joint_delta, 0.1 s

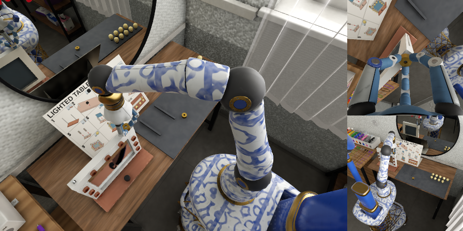R joints 12 21 36 88 -12 75 -163, 501 123 284, 0 0 -100, -99 -15 0, 21, tips 0 -17 146, 17 9 145, -15 10 145. Torso joints 470. Base. Camera 171 277 905, 30 -41 -86, -80 -60 0

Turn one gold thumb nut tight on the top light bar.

R461490445499523497784485t500517491i478488487m521487487 B500500500
